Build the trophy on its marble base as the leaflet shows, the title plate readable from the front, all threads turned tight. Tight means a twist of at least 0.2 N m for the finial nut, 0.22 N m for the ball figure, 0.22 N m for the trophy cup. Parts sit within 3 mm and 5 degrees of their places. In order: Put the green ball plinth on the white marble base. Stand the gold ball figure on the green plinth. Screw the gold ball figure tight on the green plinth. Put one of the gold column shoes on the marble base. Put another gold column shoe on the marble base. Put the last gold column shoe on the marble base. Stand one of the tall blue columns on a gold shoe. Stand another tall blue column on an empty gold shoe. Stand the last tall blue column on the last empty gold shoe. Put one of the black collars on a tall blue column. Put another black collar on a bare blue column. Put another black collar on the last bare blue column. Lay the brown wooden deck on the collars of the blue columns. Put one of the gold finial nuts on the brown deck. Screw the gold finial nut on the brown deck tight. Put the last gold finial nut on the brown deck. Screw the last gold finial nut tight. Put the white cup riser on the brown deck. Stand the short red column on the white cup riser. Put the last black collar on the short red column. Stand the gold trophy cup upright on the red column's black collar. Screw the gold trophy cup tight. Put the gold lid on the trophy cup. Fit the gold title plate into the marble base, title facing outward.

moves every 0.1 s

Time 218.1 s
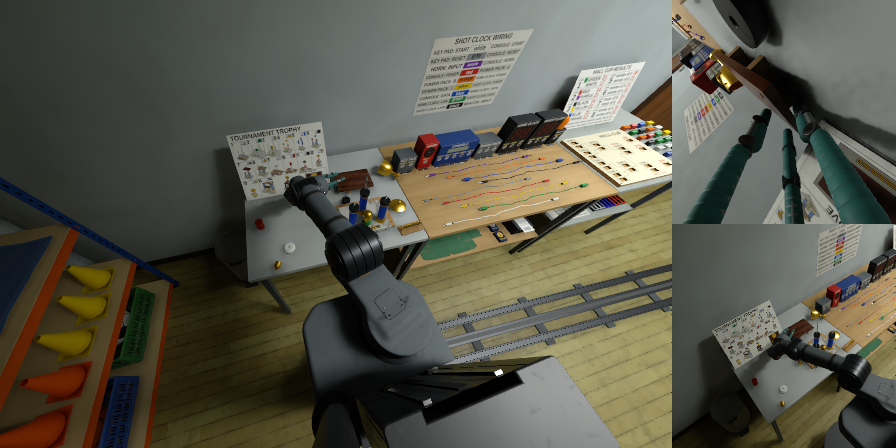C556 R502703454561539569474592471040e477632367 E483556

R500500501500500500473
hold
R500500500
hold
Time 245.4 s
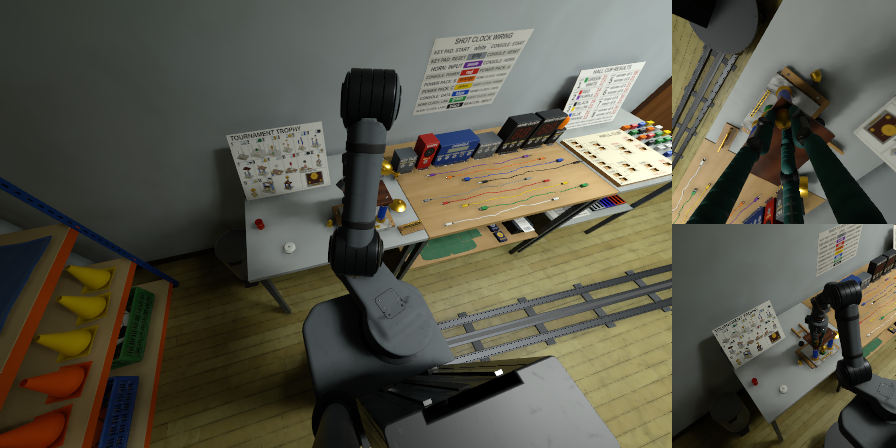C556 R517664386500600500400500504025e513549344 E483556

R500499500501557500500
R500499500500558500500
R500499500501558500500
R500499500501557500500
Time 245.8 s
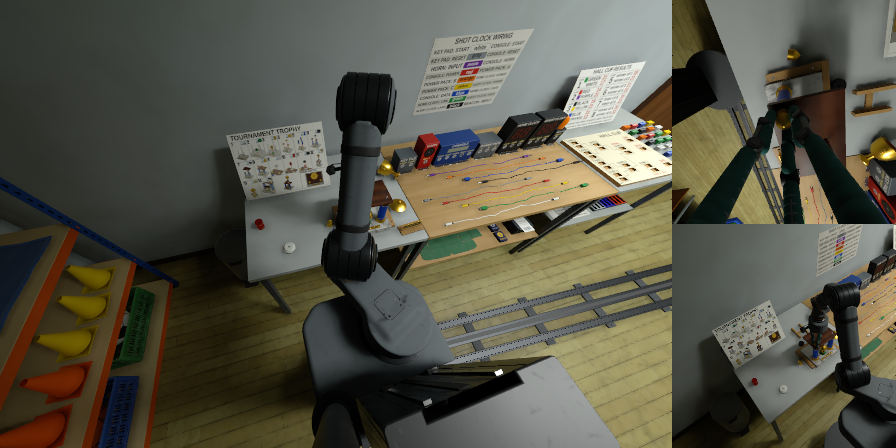C556 R517664386500600500439500579025e511550343 E483556

R500499500501557500500
R500499500501558500500
R500499500501558500500
R500499500501558500500
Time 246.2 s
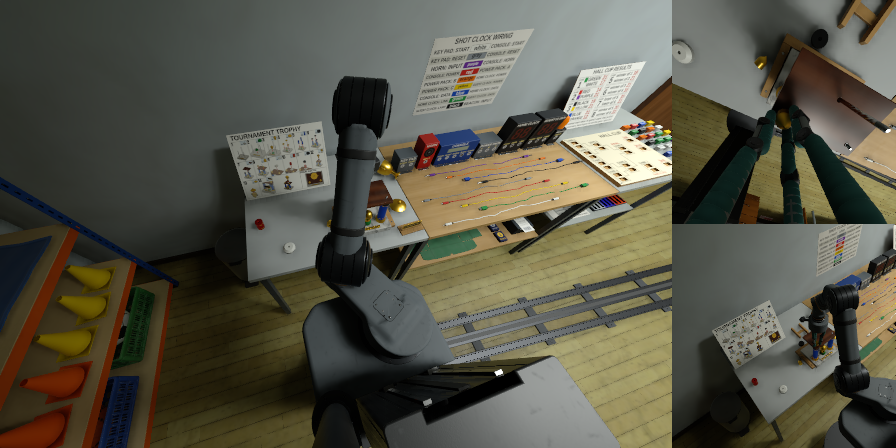C556 R517664386500600500521500598025e510551342 E483556

R500499500501557500500
R500498500501557500500
R500498500501558500500
R500498500501558500500
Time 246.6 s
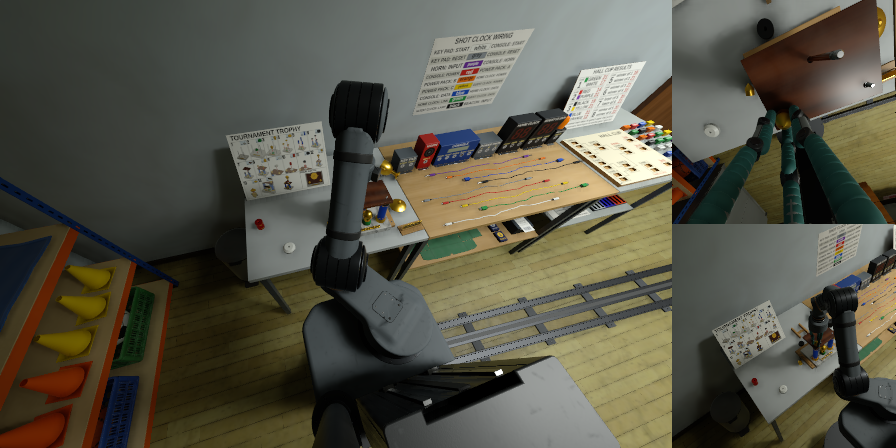C556 R517664386500600500588500547025e509552341 E483556

R500498500501554500500
R500498500501533500500
R500498500501512500500
hold
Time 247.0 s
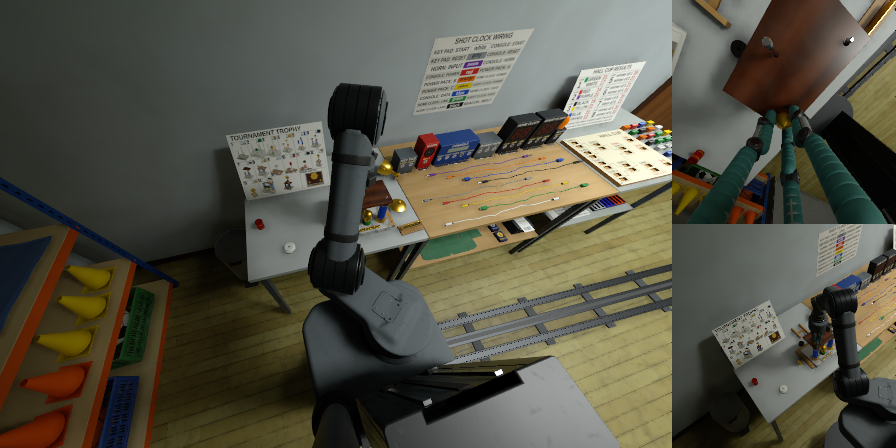C556 R517664386500600500600500508025e508553341 E483556

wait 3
R500497500
hold
R500496500
hold
hold
R500500499500500500500
hold
hold
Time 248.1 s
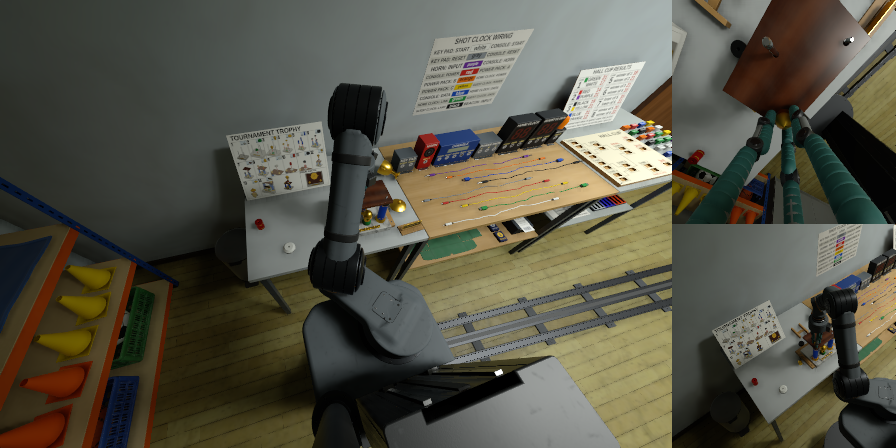C556 R517665386500600500600500508025e508553341 E483556

hold
R500500499500500500510
R500500499500500500507
hold
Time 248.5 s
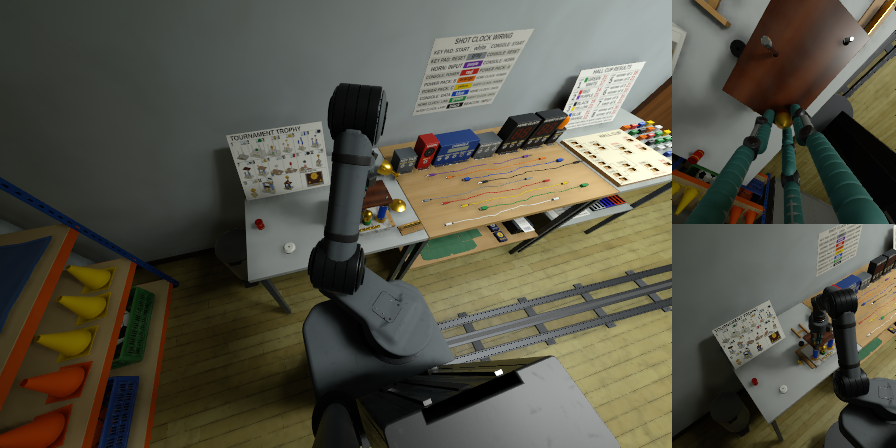C556 R517664385500600500600500508033e508553341 E483556

hold
R500499501500491500500
R500498501500468500500
R500497500500448500500
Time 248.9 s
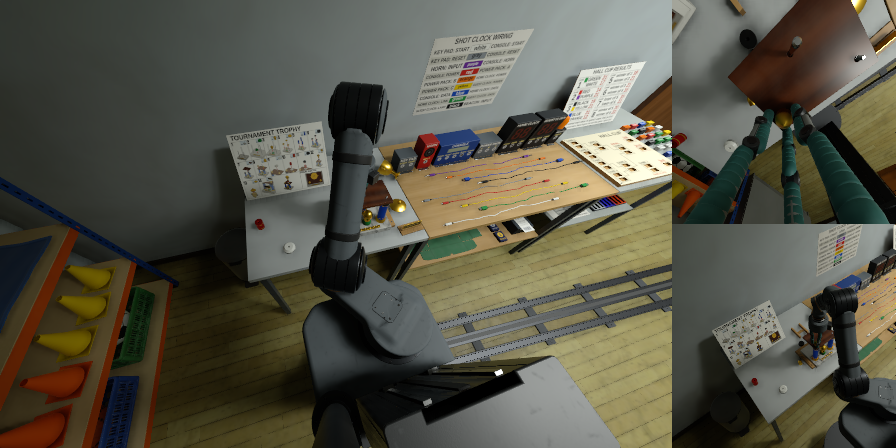C556 R517664386500600500592500539032e509553341 E483556

R500498500500441500500
R500500500500441500500
R500500501500441500500
R500500500500441500500
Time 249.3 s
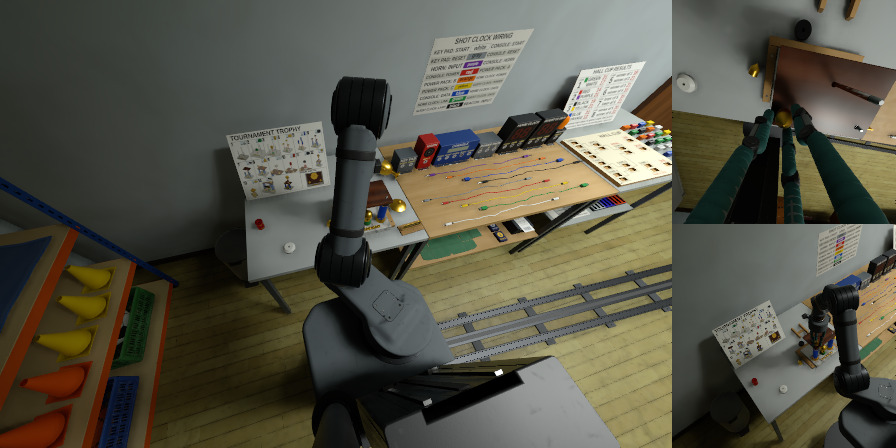C556 R517664386500600500527500596032e510551342 E483556

R500500500500441500500
R500500500500441500500
R500500500500441500500
R500501500500441500500
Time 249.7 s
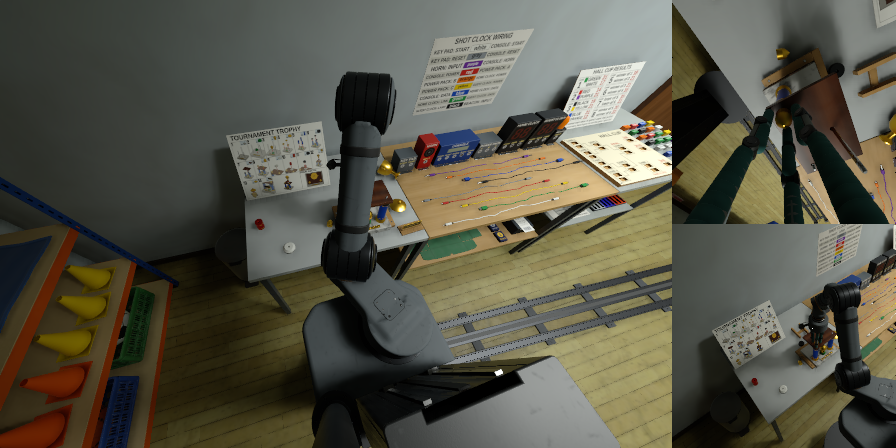C556 R517664386501600500442500582032e511550343 E483556

R500500500499441500500
R500500500499441500500
R500500500500441500500
R500500500500441500500
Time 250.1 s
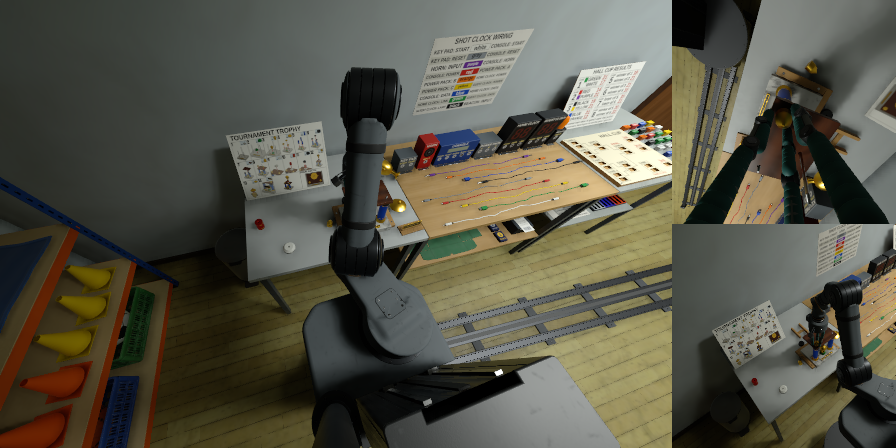C556 R517664386501600500400501506032e513548344 E483556

R500500500500441500500
R500501500499440500500
R500500500499440500500
R500500500500441500500
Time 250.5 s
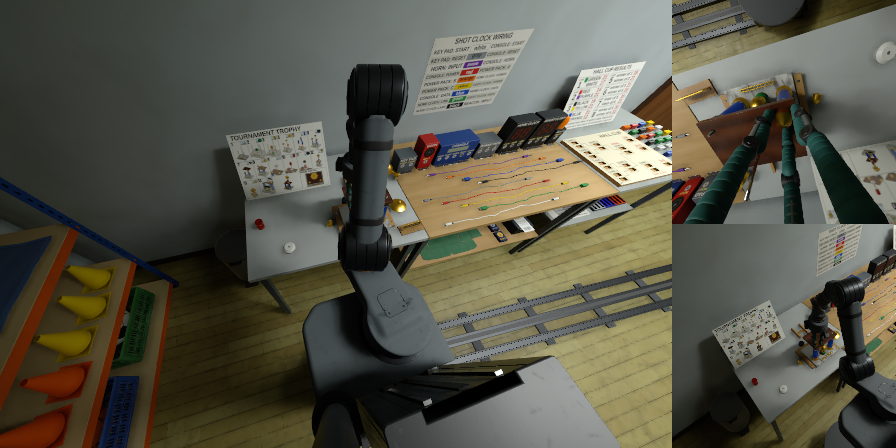C556 R517664386501600500434500425032e516548345 E483556

R500500500500442500500
R500500500499441500500
R500500500499441500500
R500500500500450500484
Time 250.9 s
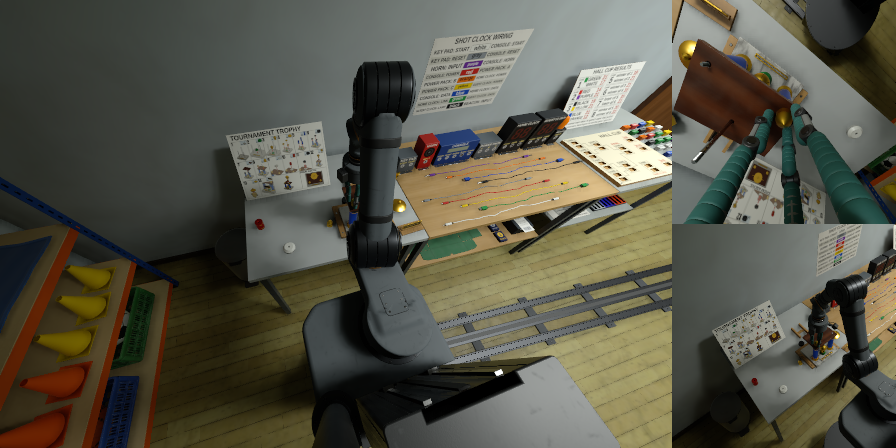C556 R517664386501600500515500401032e518547345 E483556

R500500500500473500500
R500500500
hold
hold
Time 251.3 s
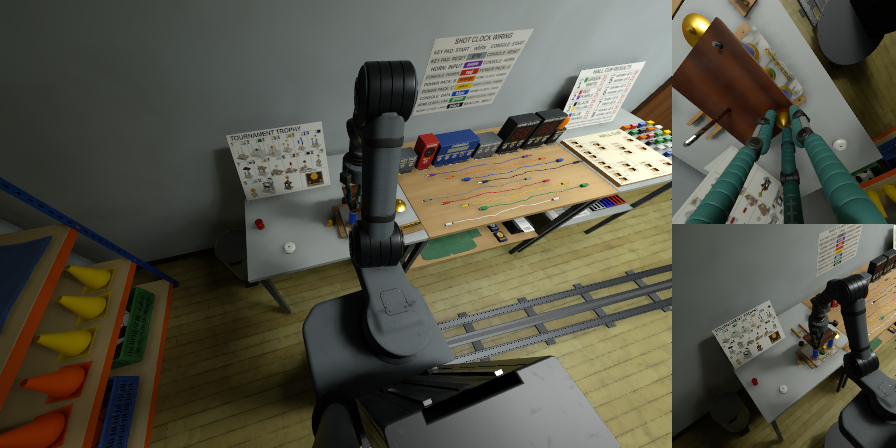C556 R517664386501600500529500404026e519547346 E483556

hold
hold
hold
R500500500500509501500e496501499
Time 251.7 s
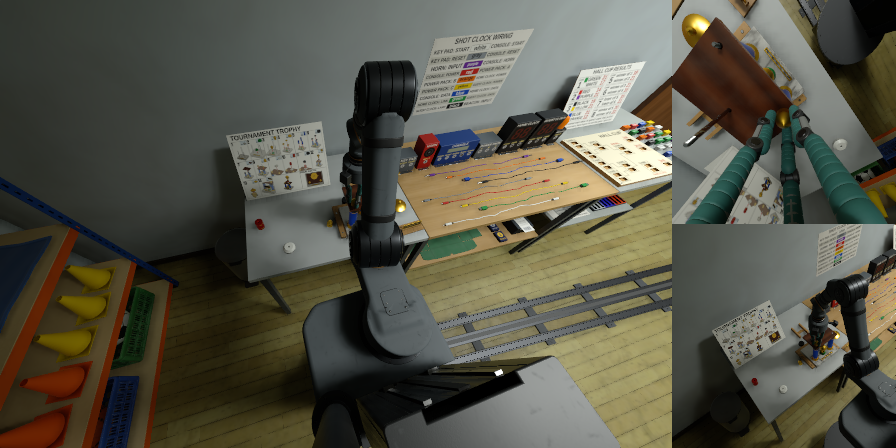C556 R517664386500600500527500404025e519547346 E483556

R500500500500530501500
R500500500500549500500
R500500500500556500500
R500500500500557500500
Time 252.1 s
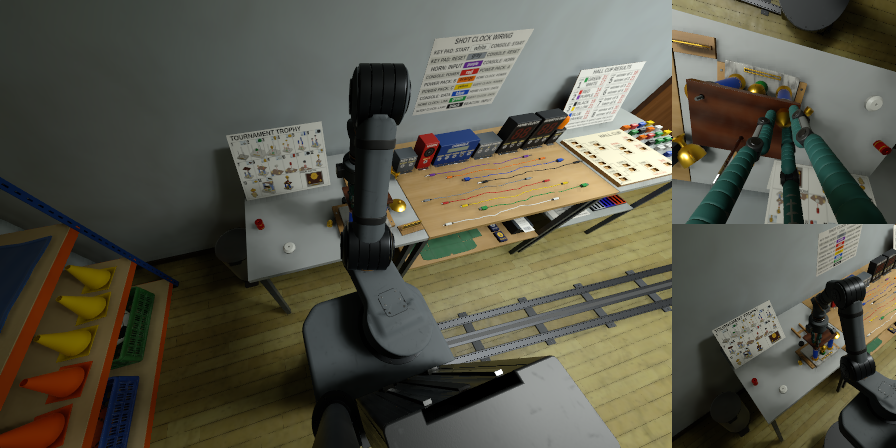C556 R517664386500600500457500410025e517547345 E483556

R500500500500556500500
R500500500500556500500
R500500500500557500500
R500500500500557500500
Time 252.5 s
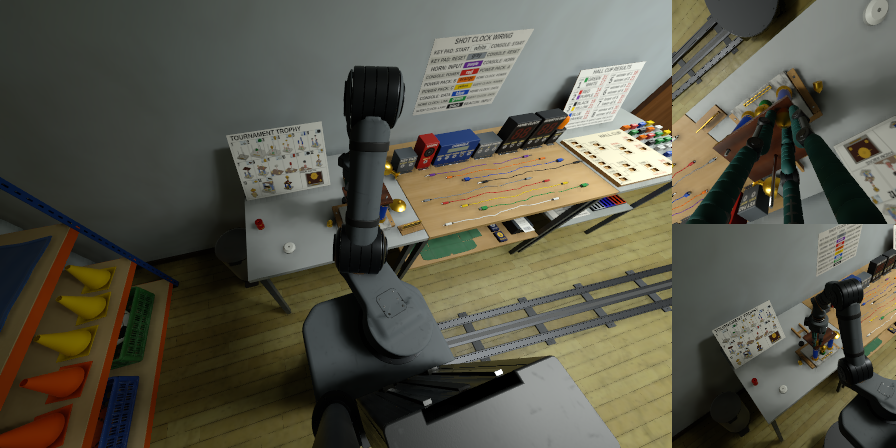C556 R517664386500600500404500473025e514548344 E483556

R500500500500557500500
R500500500500557500500
R500500500500556500500
R500500500501556500500
